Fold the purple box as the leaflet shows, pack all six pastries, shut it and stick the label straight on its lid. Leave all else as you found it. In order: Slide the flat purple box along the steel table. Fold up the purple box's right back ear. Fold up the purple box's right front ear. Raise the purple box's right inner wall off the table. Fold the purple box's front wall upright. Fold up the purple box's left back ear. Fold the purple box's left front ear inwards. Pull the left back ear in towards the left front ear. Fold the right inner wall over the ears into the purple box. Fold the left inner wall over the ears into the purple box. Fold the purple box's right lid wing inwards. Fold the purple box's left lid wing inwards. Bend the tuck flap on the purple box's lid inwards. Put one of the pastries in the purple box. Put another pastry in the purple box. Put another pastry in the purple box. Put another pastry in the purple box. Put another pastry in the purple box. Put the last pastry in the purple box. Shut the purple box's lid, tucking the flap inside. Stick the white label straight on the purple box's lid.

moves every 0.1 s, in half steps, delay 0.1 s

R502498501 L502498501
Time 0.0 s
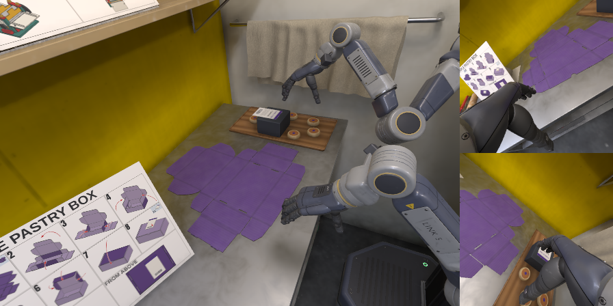C538 R552605455500600500412500547096t515488623i521606624m504606625r487607622l472604602e605604396 L536629343500600500588500453096t515512623i521394624m504394625r487393622l472396602e601632297

R502494501 L502492501
R504480501e500482500 L502480501e498482499
R504464501e500466500 L504464501e502466501
R504456501e500458500 L504456499e502458501
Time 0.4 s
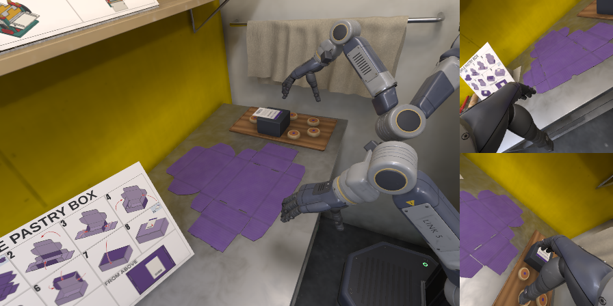C538 R552602455500600500412500547096t515488623i521606624m504606625r487607622l472604602e605602396 L536625343500600500588500453096t515512623i521394624m504394625r487393622l472396602e600631296

R504462501e502462500 L504462501e505462503
R502474501e502472500 L502474501e505472503
hold
hold
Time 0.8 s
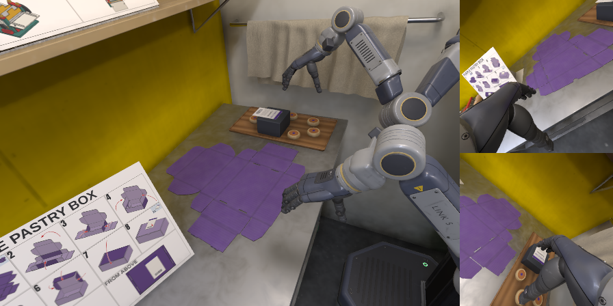C538 R552595455500600500412500547096t515488623i521606624m504606625r487607622l472604602e605594396 L536618343500600500588500453096t515512623i521394624m504394625r487393622l472396602e601622297

hold
hold
hold
B500501500
B500508500
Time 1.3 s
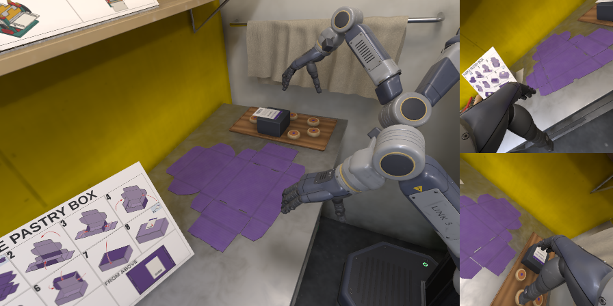C538 R552596455500600500412500547096t515488623i521606624m504606625r487607622l472604602e606594396 L536619343500600500588500453096t515512623i521394624m504394625r487393622l472396602e601622297

B501518499
B502530498
B502540498
B502547498
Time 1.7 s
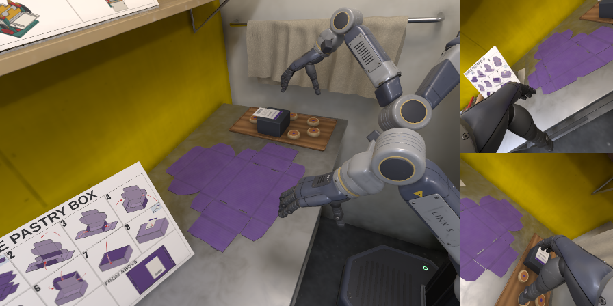C538 R550596451500600499412500547096t515488623i521606624m504606625r487607622l472604602e602594389 L533618338500600499588500453096t515512623i521394624m504394625r487393622l472396602e597622291

B503552498
B503555497
B503555497
B503553497
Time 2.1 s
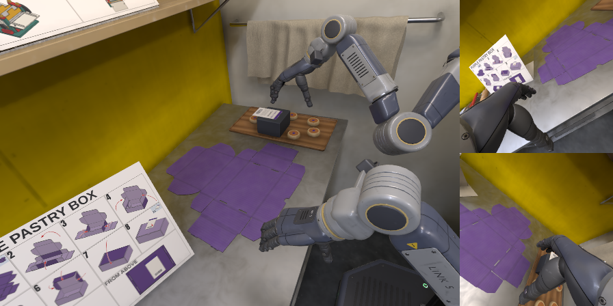C538 R537595430500600500412500548096t515488623i521606624m504606625r487607622l472604602e590594370 L520619318500600500588500452096t515512623i521394624m504394625r487393622l472396602e584622272

B502549498
B502542498
B502534498
B501524499
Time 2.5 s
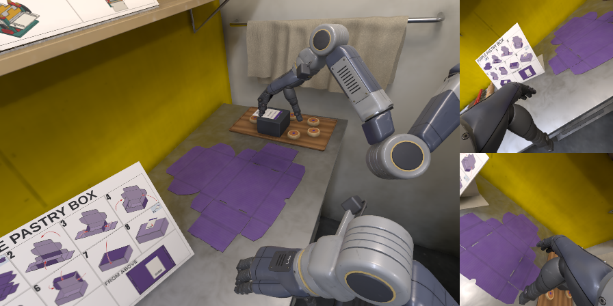C538 R526595412500600500412500548096t515488623i521606624m504606625r487607622l472604602e579594352 L508619300500600500588500452096t515512623i521394624m504394625r487393622l472396602e572622253

B500512500
hold
hold
hold
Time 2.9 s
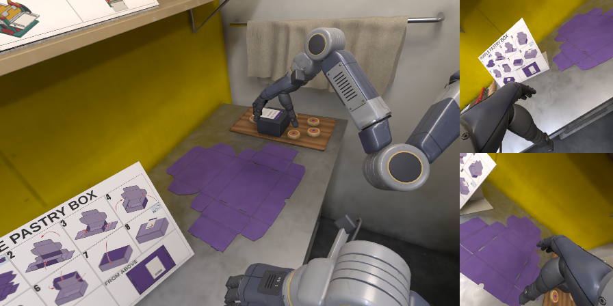C538 R523595407500600500413500549096t515488623i521606624m504606625r487607622l472604602e575594347 L505619295500600500587500451096t515512623i521394624m504394625r487393622l472396602e569622248

hold
R498498492
hold
hold
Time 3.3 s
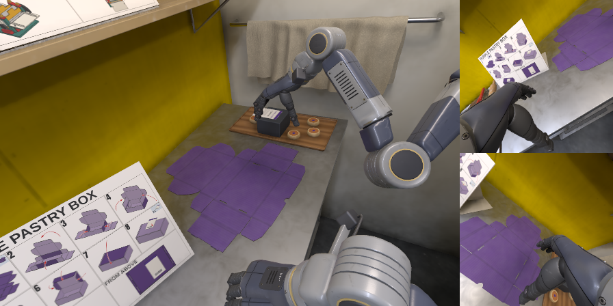C538 R524596408500600500413500549096t515488623i521606624m504606625r487607622l472604602e576594347 L506619296500600500587500451096t515512623i521394624m504394625r487393622l472396602e569622248

hold
hold
hold
Lt505497501i500497499m500499500
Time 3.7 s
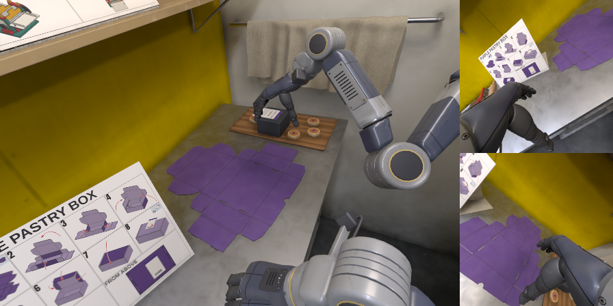C538 R523595407500600500413500549096t515488623i521606624m504606625r487607622l472604602e576594347 L505619296500600500587500451096t515512623i521394624m504394625r487393622l472396602e569622248

Lt534476501i501487494m500492499r500497499
Lt557446489i503478488m500478495r499488496l498496497
Lt554419469i505468477m500465486r497475488l494493495
Lt517410453i505474479m500468483r496472484l491487489
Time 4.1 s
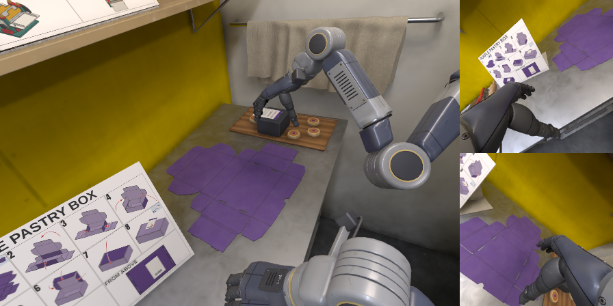C538 R523595407500600500413500549096t515488623i521606624m504606625r487607622l472604602e576594347 L505619295500600500587500451092t547492624i522384620m504385624r487389620l472395602e569622248

Lt486431460m500479486r497480486l490484486
Li501494493m500489491r498489491l493488489
Lt488490495i499501501m500496497
Lt495505506i493522517m500521513r500507505l499500499
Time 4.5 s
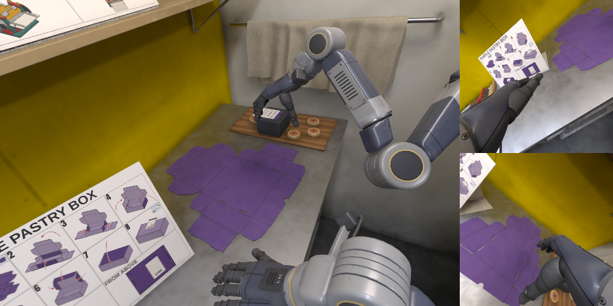C538 R523595407500600500413500549096t515488623i521606624m504606625r487607622l472604602e576594347 L505619295500600500587500451029t563400576i527360602m504352607r483361604l462381591e569622248

Lt494521512i490554526m500570516r502544519l502522513
Lt484534511i493577520m502599484r505587501l510562511
Lt472543502i497569507m502581456r506587464l516577481
Lt471538494m503539453r505556446l513557460
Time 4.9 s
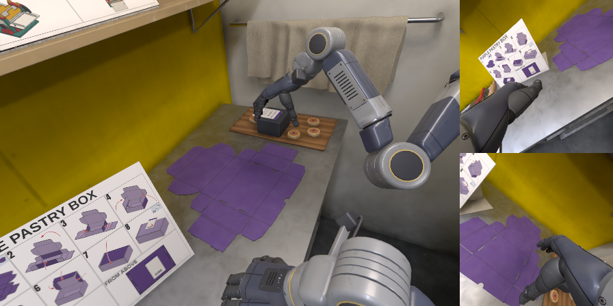C538 R523595407500600500413500549096t515488623i521606624m504606625r487607622l472604602e576594347 L505619295500600500587500451000t552416587i517409628m503418622r485404621l464404603e569622248

Lt479524494l509523462
Lt488513496i501506498l504502481
Lt496503497i501503499r500500496l501500494
Rm500499500 Lt498502499l500500497
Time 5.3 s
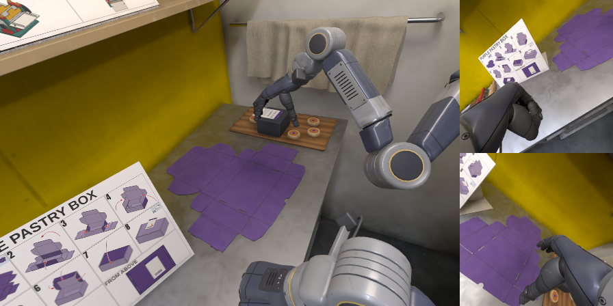C538 R523595407500600500413500549096t515488623i521606624m504606625r487607622l472604602e576594347 L505619295500600500587500451000t524454583i517449625m506456575r490460568l477462563e569622248

Ri498500500m500485500r500492501l500499501 Lt499501498i500501500
Ri496500500m500453485r500462496l502480507
Ri495500500m501444465r502437471l505448499 Lt499501499
Rm502456453r502445450l507437472
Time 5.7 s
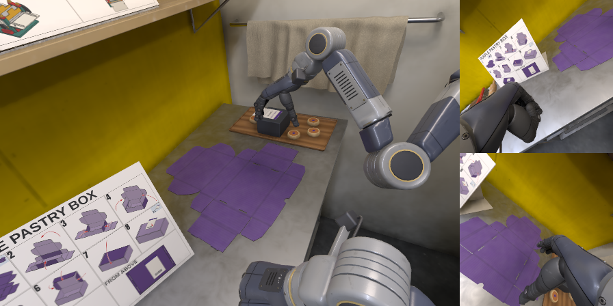C538 R523595407500600500413500549096t515488623i520606624m504598625r487602622l472603603e576594347 L505619295500600500587500451000t522455581i517451625m506457575r490460566l477462560e569622248

Ri498500500m502481463r502471450l505456452
Rr501494474l502485459
Rl500500480
Rr501500498
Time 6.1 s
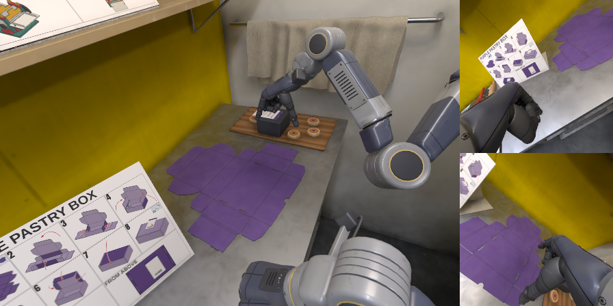C538 R523595407500600500413500549072t515488623i516605624m506544576r489540570l478538565e576594347 L505619295500600500587500451000t521456580i517452625m506457575r490460566l477462560e569622248

R502498501m500500499l501500498
R499494502501500502500r500500498
R491484507504498505500r500500498e495502512
R482474511505498509500e491504521
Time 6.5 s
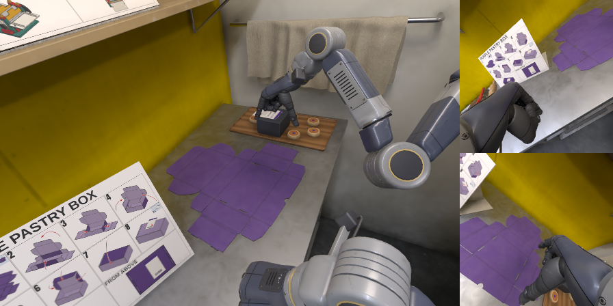C538 R523595407500600500413500549072t515488623i516605624m506544575r490540568l479539560e575593347 L505619295500600500587500451000t521456580i517452625m506457575r490460566l477462560e569622248

R475464515508498512500e489502528
R468454519509496516500e487502535
R464448520512494520500e485504544
R460442521514492519500e485506552
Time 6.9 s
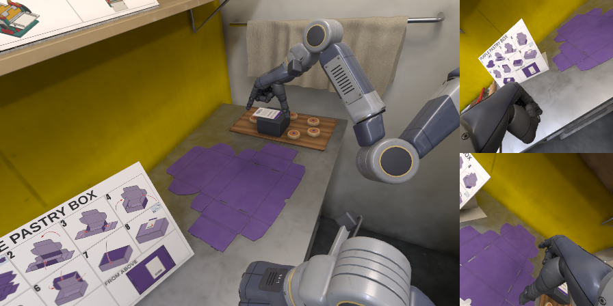C538 R518589410493600505412491547072t515488623i516605624m506544574r490540567l479539560e573594353 L505619295500600500587500451000t521456580i517452625m506457575r490460566l477462560e569622248

R460438519514490519500e485504560
R457438518515490519500e488506563
R457442516515488519500e490506571
R458448514515486517500e494506578
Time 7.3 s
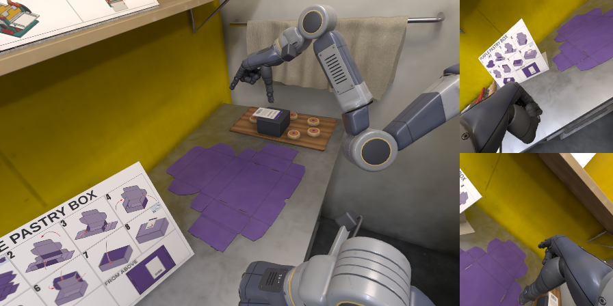C538 R506574415476596515412472538072t515488623i516605624m506544574r490540567l479539560e570594366 L505619296500600500587500451000t521456580i517452625m506457575r490460566l477462560e569622248

R460460513516486512500e500506583
R461474511515486508500e507506587
R466492511513484503500e512504590
R471512514510486497500e519504592
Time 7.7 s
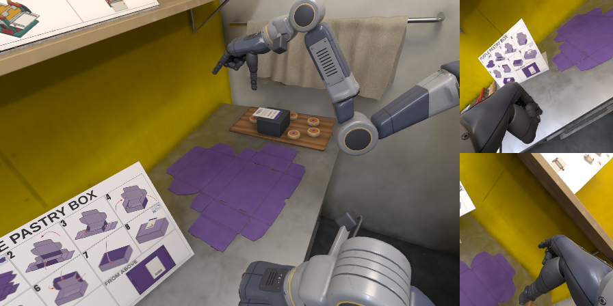C538 R496565418466591524411461525072t515488623i516605624m506544574r490540567l479539560e569595384 L505619295500600500587500451000t521456580i517452625m506457575r490460566l477462560e569622248

R474530520507488494500e527504590
R482548526503488489500e534502588
R491566534500490484500e540500586
R501582541495496483500e546500583
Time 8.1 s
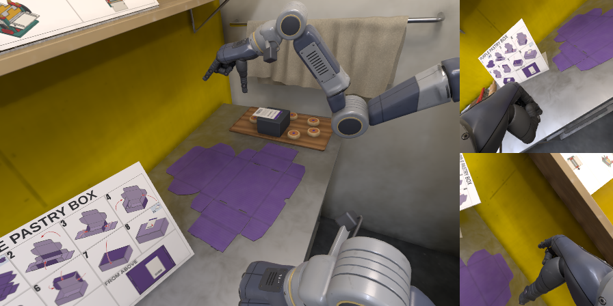C538 R490571422469591526407465513072t515488623i516605624m506544574r490540567l479539560e575595404 L505619295500600500587500451000t521456580i517452625m506457575r490460566l477462560e569622248

R511594549490500480500e550500576
R523600552488502478500e552498569
R532602556487504477500e555496564
R543602557485508477500e555496557
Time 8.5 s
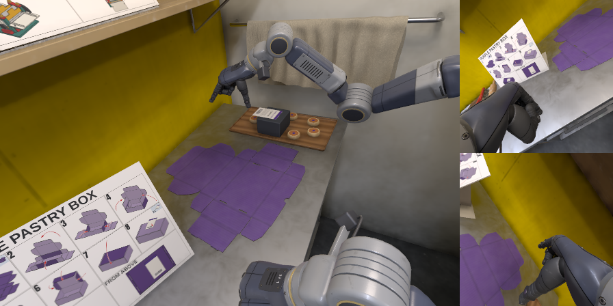C538 R491589431482596522403479513072t515488623i516605624m506544574r490540567l479539560e586595421 L505619296500600500587500451000t521456580i517452625m506457575r490460566l477462560e569622248

R549598557484510479500e553496548
R553592556482512480500e550496540
R555584551483514482500e547496535
R556574545485514483500e543496530
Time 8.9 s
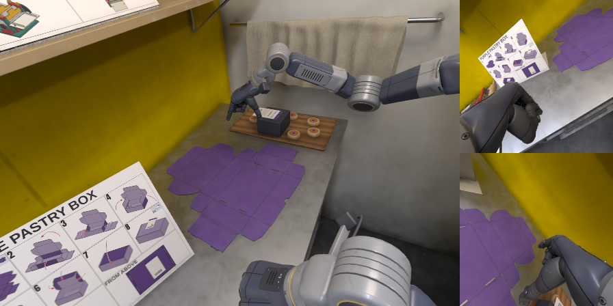C538 R501612443500599511402498521072t515488623i516605624m506544574r490540567l479539560e598595432 L505618296500600500587500451000t521456580i517452625m506457575r490460566l477462560e569622248

R552562538486512487500e537496523
R546550531489512489500e529496517
R537540523492510492500e522496513
R528528517494508493500e515496508
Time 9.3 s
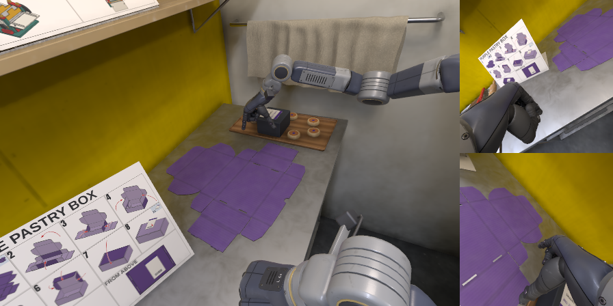C538 R513628453512599499406512531072t515488623i516605624m506544574r490540567l479539560e607594437 L505618296500600500587500451000t521456580i517452625m506457575r490460566l477462560e569622248

R517516510e507498504
hold
R503500497500500500500
R501498498
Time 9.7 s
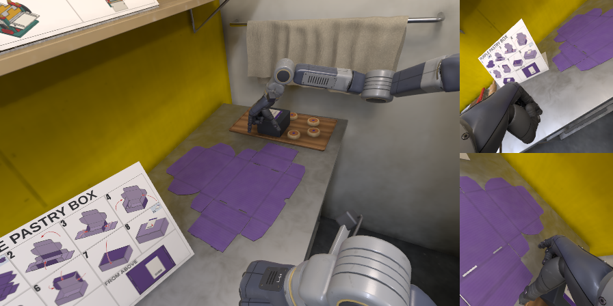C538 R518633456516599494408517534072t515488623i516605624m506544574r490540567l479539560e610594439 L505618296500600500587500451000t521456580i517452625m506457575r490460566l477462560e569622248

hold
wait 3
R503496497
hold
R504498499
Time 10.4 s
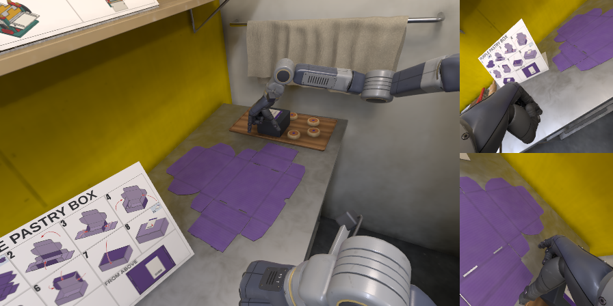C538 R518633456516599494408517535072t515488623i516605624m506544574r490540567l479539560e610594439 L505619296500600500587500451000t521456580i517452625m506457575r490460566l477462560e569622248

hold
hold
R502500499t500506502i499494502 L492502517501502502500
Rt500512501i499489501 L478506535503504503500
R500502500i500488501 L471510547504506505500
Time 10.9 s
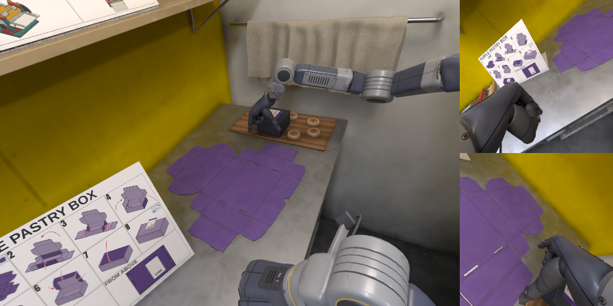C538 R518633456516599494408517535071t515488623i515605624m506544574r490540567l479539560e610594439 L505619297500600500587500451000t521456580i517452625m506457575r490460566l477462560e568622248

R500502500t500511499i500489497 L469512554504506505500
R502504499t500509495i500489489 L463512568505508505500
R502504499t500511489i501487482 L455514579506510507500e450490514
R502504501t501512486i501492489 L450516582507510509500e450488516
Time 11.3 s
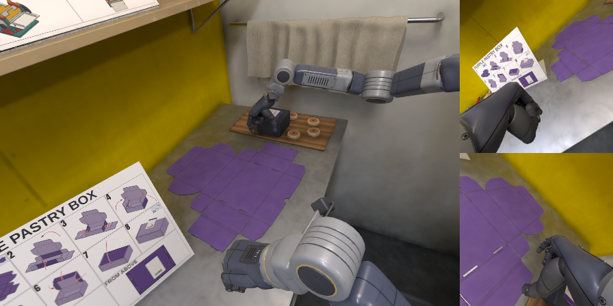C538 R518634456516599494408517535050t515502624i515590624m506544574r490540567l479539560e610595439 L498621308497600503585504447000t521456580i517452625m506457575r490460566l477462560e561622251

R502504499t500509497i500496501m500500499r500501498l500500499 L450516582507510511500e451488524
R502504499498500501500t499501497i500499498m500499500r500501499l500501500 L450514584507508509500e449488526
R502504499t499502497i500497498l500501500 L450514584507508509500e450486530
R502504501t500508494i501492495m500500498r500500498l500500498 L450514584507510511500e453486534
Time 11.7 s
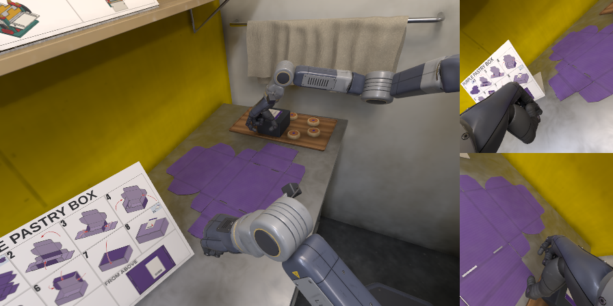C538 R518635456516598494408517534031t515515615i516579614m506544574r490540566l479539559e610595438 L485625329492599508580511441000t521456580i517452625m506457575r490460566l477462560e549619256

R502504499t500500495i500501497m500501500r500500501l500499500 L450516582509510510500e456486535
R502502499t500501500i500499499r499500500 L450516582508510508500
R502502499t501496498i500505499m500500501r500500501 L450514582507510509500
R502504499l500500501 L450514582507510509500
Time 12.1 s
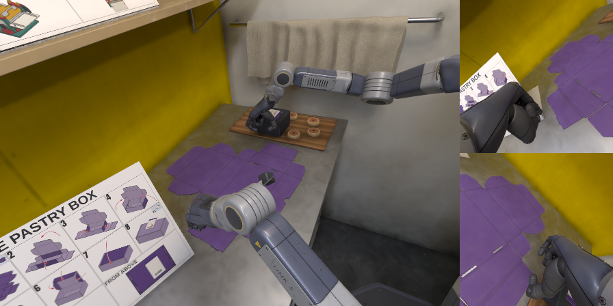C538 R518636456516598494408517534028t515517609i516576608m506544574r490540566l479539559e610595438 L473629348487598513574518435000t521456580i517452625m506457575r490460566l477462560e538615263

R502504499 L450516582508508508500
R500504500 L450516582509508510500
R500508500 L451516580507510511500e461468554
R502522499 L456532572507508509500
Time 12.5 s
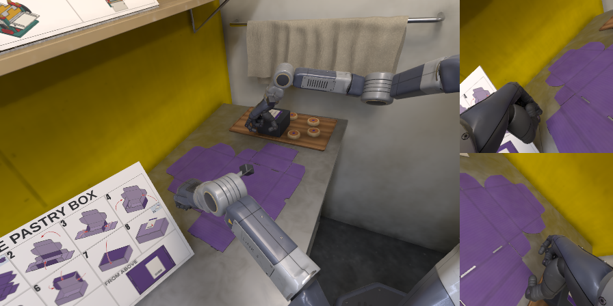C538 R518637457516598494408517534031t516516607i516579608m506544574r490540566l479539560e610596438 L463633365484597518569524432000t521456580i517452625m506457575r490460566l477462560e529610275

R504540499 L462548558506506507500
R501554498 L478560533
R501558498 L492558508
R503536497 L501536498
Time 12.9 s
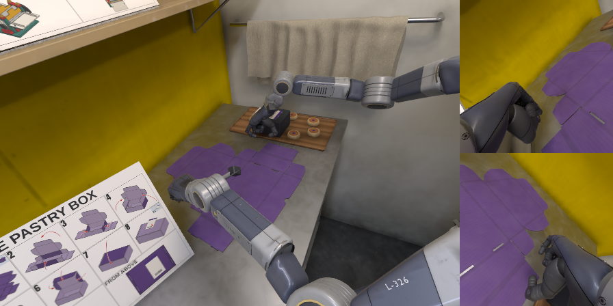C538 R518644457516598493408518534031t516515607i516579608m506544574r490540566l478539560e610599436 L454641380480595523563530429000t521456580i517452625m506457575r490460566l477462560e525606285

L503512495
hold
hold
hold
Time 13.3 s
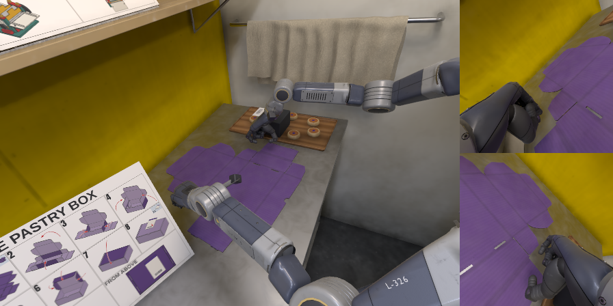C538 R518651456516598493408517534031t516515607i516579608m506544574r490540566l478539560e610601435 L454648380480595523563531429000t521456580i517452625m506457575r490460566l477462560e527608286

R500498500
L501496498
hold
L503496497
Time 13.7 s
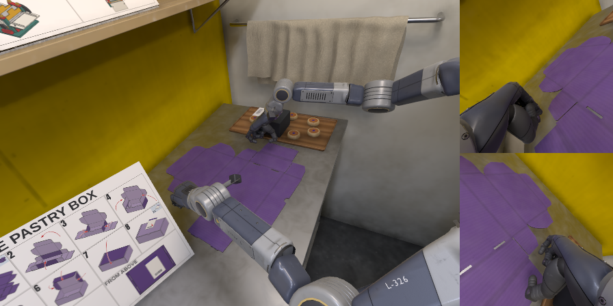C538 R517651457516598493408517534031t516515607i516579608m506544574r490540566l478539560e610601435 L454648380480595523563531429000t521456580i517452625m506457575r490460566l477462560e526608286

hold
hold
hold
R504524499 L502524499
R504546499e496508493 L504546499
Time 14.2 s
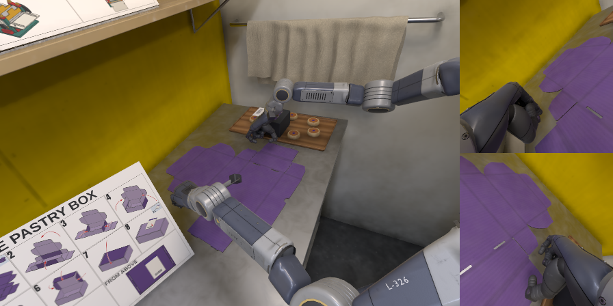C538 R517651457516598493408517534031t516515607i516579608m506544574r490540566l478539560e610601435 L454648380480595523563531429000t521456580i517452625m506457575r490460566l477462560e527608286

R503542497 L504542499
R503524497 L504526499
R505510488 L514510498
R511502478 L523502494
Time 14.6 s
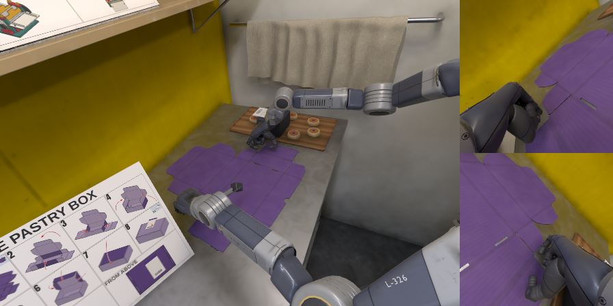C538 R518659457516598493408517534031t516515607i516579608m506544574r490540566l478539560e610603433 L454656380480595523563531429000t521456580i517452625m506457575r490460566l477462560e528610287

R517498471 L530498479
R520498468 L532498466
R522498467 L533498462e523518463
R522498467 L533498462500502500500
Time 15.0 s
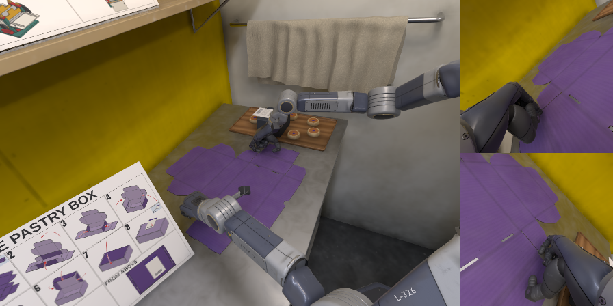C538 R520660452516599494408517534031t516515607i516579608m506544574r490540566l478539560e614606432 L459656377479595523563531429000t521456580i517452625m506457575r490460566l477462560e533614282

R522498467 L533500460
R522498467 L533500462
R522500467 L533498462
R523500469i500499500 L533498462
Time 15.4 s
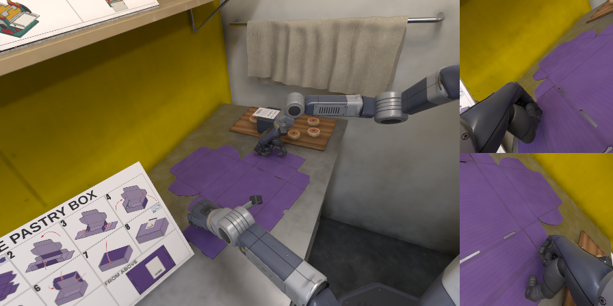C538 R525659445516599494408517534031t516515607i516579608m506544574r490540566l478539560e619610430 L466656369479595523563531429000t521456580i517452625m506457575r490460566l477462560e540619274

R523498469e517510495 L533500462
R522498467i499499500e517508495 L531500462
R523498469 L531498460
R523500469 L533498462
